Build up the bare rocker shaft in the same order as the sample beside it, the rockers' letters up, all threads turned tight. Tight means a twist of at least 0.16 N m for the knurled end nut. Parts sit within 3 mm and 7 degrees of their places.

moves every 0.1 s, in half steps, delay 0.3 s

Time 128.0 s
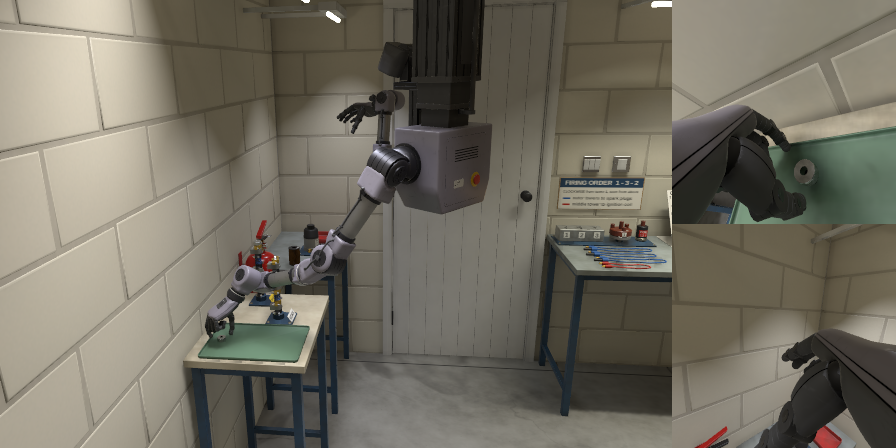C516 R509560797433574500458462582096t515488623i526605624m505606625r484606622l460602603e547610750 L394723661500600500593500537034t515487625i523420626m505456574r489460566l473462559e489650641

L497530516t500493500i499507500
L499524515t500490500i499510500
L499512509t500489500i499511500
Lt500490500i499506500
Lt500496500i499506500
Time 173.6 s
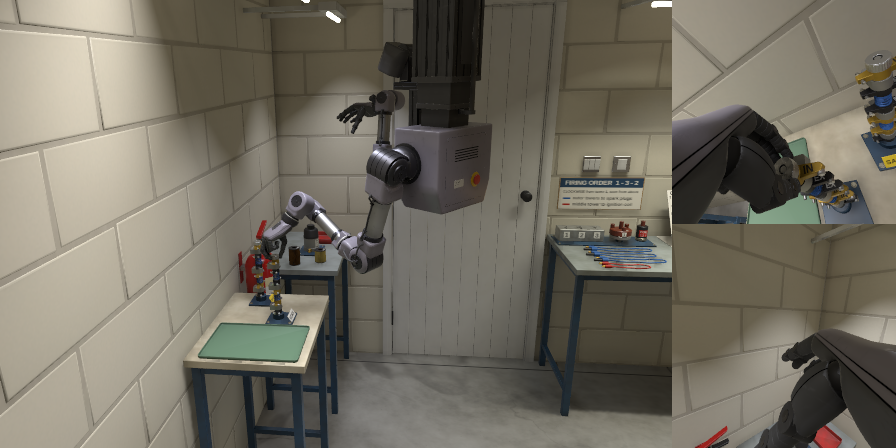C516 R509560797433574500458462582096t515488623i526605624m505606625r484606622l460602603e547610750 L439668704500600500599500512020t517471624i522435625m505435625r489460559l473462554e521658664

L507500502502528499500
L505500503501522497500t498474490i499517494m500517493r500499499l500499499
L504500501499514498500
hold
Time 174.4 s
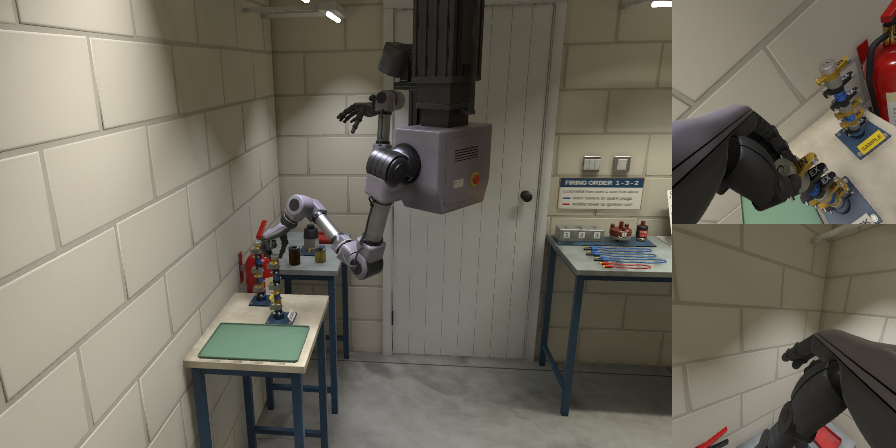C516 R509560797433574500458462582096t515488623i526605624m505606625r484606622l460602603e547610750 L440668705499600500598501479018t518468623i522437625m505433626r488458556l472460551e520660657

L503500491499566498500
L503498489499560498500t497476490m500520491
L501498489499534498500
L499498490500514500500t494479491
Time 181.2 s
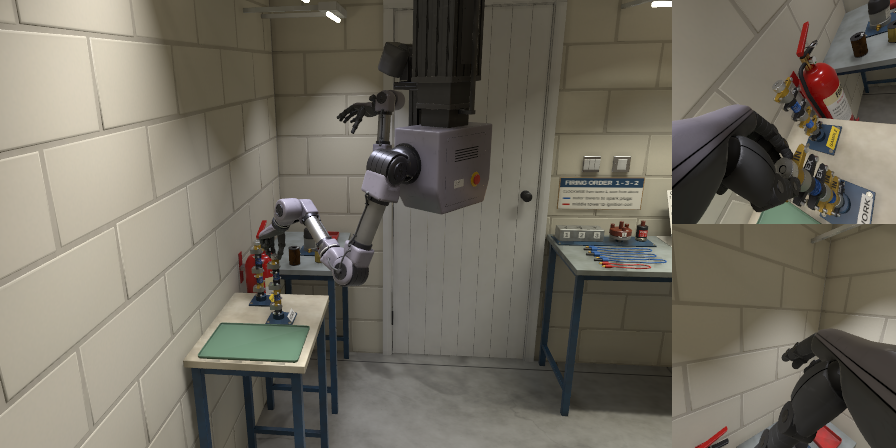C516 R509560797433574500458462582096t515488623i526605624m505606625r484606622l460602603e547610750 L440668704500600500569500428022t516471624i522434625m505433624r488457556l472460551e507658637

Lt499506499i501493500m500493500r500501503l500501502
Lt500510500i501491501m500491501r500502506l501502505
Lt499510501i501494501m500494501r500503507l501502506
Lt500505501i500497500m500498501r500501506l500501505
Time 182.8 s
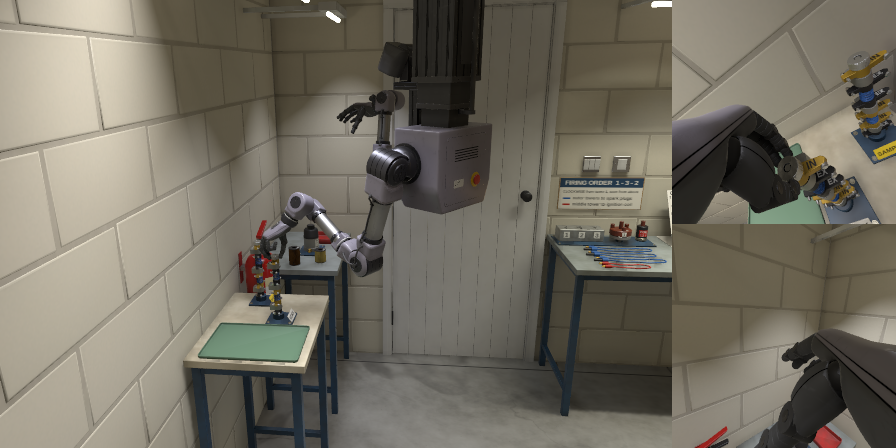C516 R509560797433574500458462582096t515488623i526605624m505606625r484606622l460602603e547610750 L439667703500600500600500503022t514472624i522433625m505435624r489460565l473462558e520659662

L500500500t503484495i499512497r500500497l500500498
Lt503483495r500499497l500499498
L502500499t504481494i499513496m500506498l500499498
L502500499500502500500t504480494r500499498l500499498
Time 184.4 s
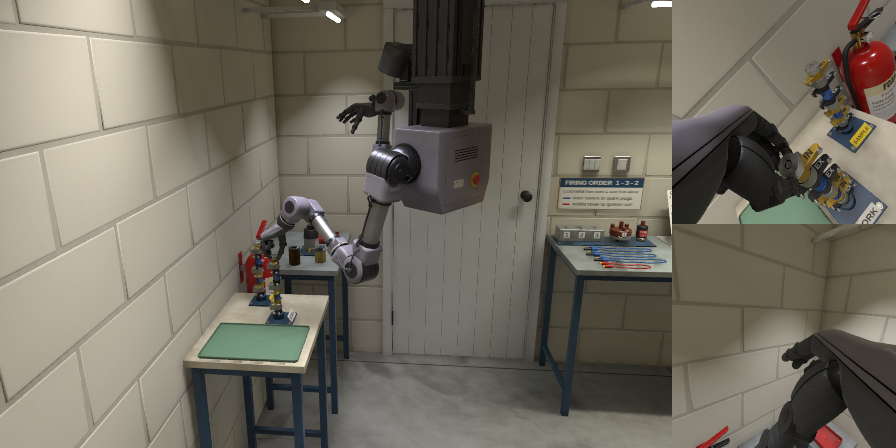C516 R509560797433574500458462582096t515488623i526605624m505606625r484606622l460602603e547610750 L439668702499600499590500456017t515468623i522432626m505440623r488457556l472460551e515660648

hold
hold
L507500515t504479492i499517495m500507496
L502500512t502493498i500506499m500502499
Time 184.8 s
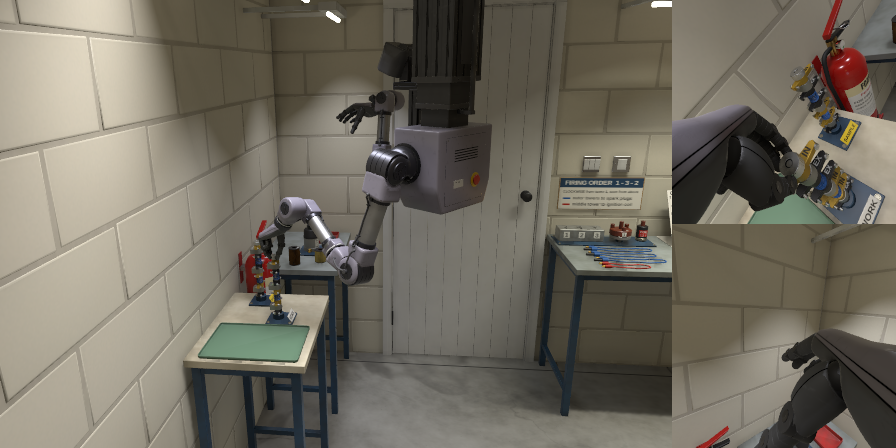C516 R509560797433574500458462583096t515488623i526605624m505606625r484606622l460602603e547610750 L439667702499600498583500444015t513467623i522431626m505441624r488457556l472460551e512660643

L500500513t501500500i500499500m500499500
Lt501500500
L503500514t501499499i500498500m500497500
L504498511t502498499i500498500
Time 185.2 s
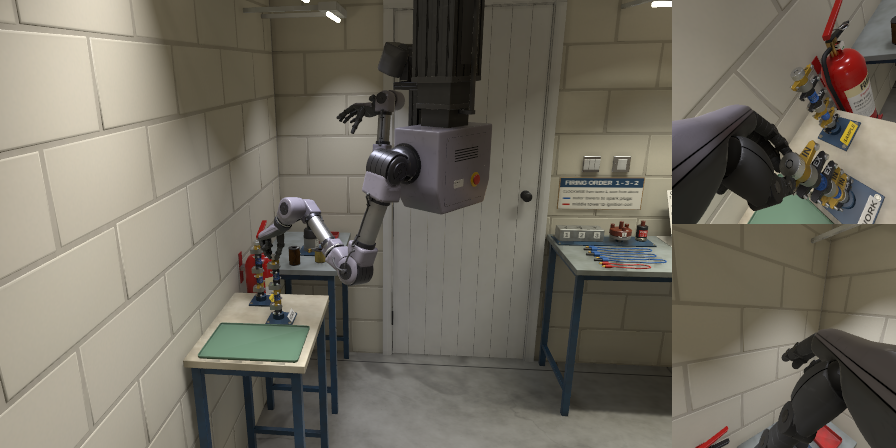C516 R509560797433574500458462583096t515488623i526605624m505606625r484606622l460602603e547610750 L439667702499600498582500443015t512467623i522431626m505442623r488457556l472460551e511659642

Lt503499499i500496500m500497500
L503492508t504503500i501495500m500492501r500501503l500501502
L502480506t506508500i501493499m500487500r500502506l501502505
L498462501502500499500t506513500i501492499m500484500r500502508l501502506
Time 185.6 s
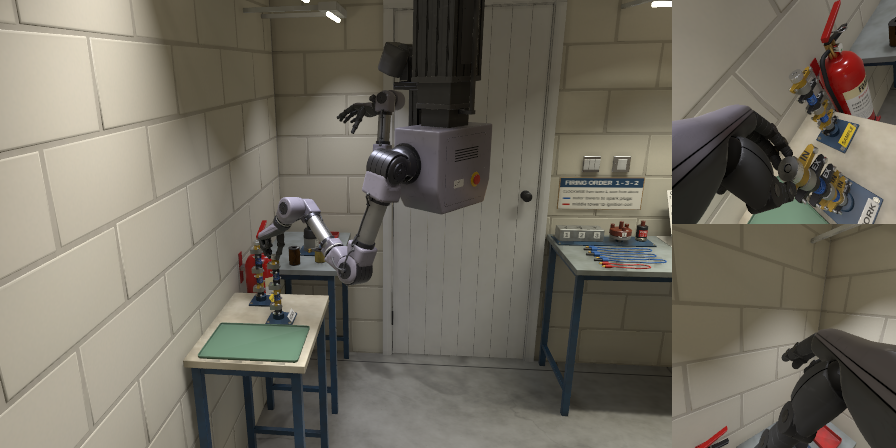C516 R509560797433574500458462582096t515488623i526605624m505606625r484606622l460602603e547610750 L439667704500600499582499442023t510472623i523430626m505438624r488457556l472460551e510659643

L489444487507500496500t503515500i501491499m500487500l500501505
L480434473514500491500t500512501i501490500m500490501r500500504l500500503
L470432461519500487500t498510501i501490500m500491501r500500502l500500502
L470440460518500485500m500493500r500500502
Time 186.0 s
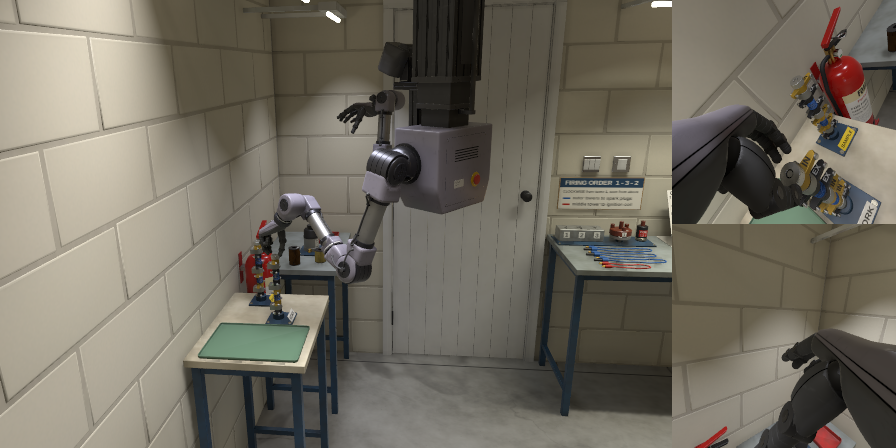C516 R509560797433574500458462582096t515488623i526605624m505606625r484606622l460602603e547610750 L439663704500600500582500442041t516480624i523422625m505425624r489459561l473462556e509659644

L478454465516500486500t499504500i500497500
L486468477513500489500i500501500m500498500
L494486489i500501500
L497494497
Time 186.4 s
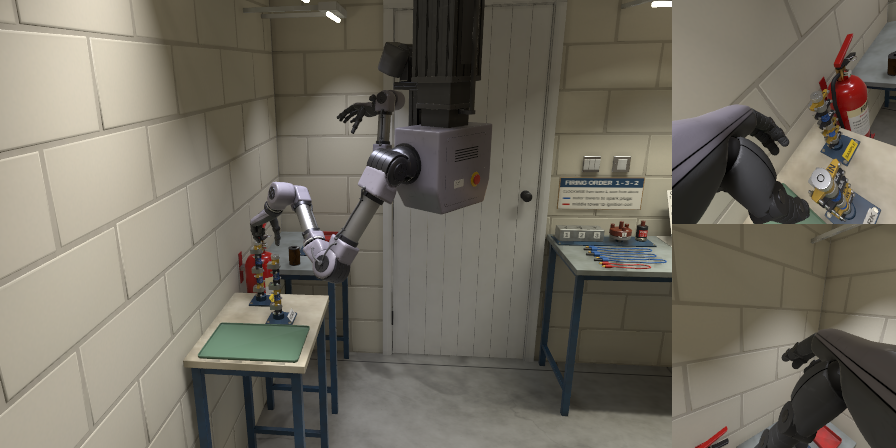C516 R509560797433574500458462582096t515488623i526605624m505606625r484606622l460602603e547610750 L434650698508599511582500442068t515494625i524410625m505412625r489460565l473462559e489648622

hold
hold
hold
hold
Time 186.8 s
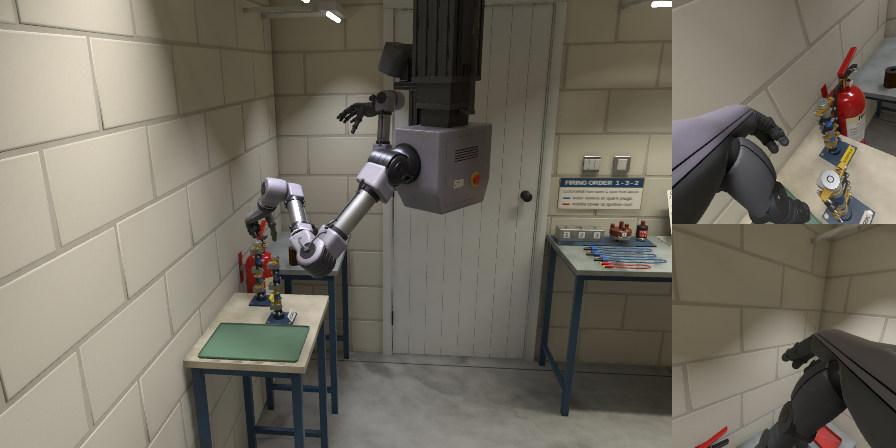C516 R509560797433574500458462582096t515488623i526605624m505606625r484606622l460602603e547610750 L433645695512598517582500442070t515496624i524411625m505410625r489460566l473462559e482636608

hold
hold
hold
hold
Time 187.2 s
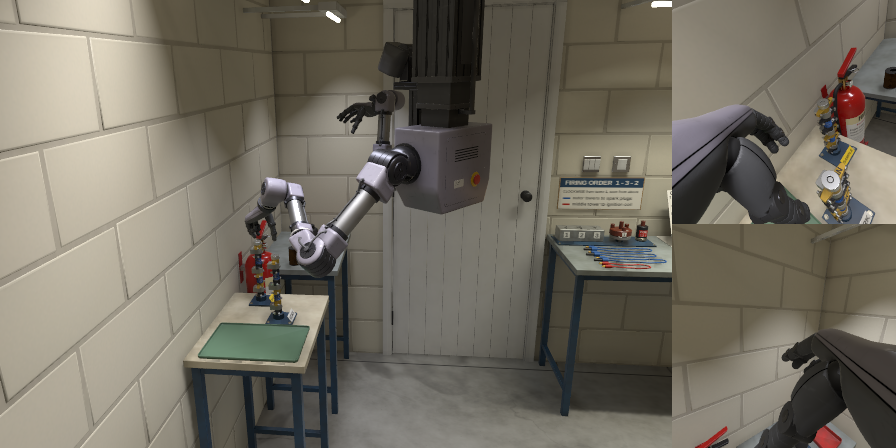C516 R509560797433574500458462582096t515488623i526605624m505606625r484606622l460602603e547610750 L432645695512598517582500442070t515496624i524411625m505410625r489460566l473462559e482636608

hold
hold
hold
hold
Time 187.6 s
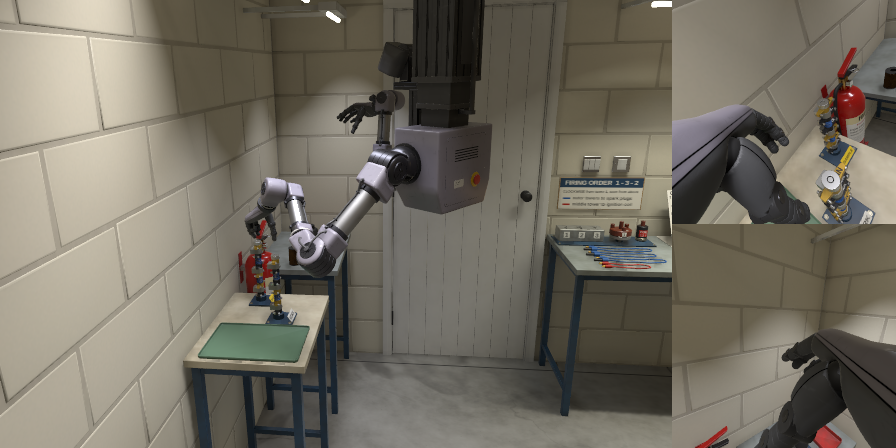C516 R509560797433574500458462582096t515488623i526605624m505606625r484606622l460602603e547610750 L432645695512598517582500442070t515496624i524411625m505410625r489460566l473462559e482636608

done
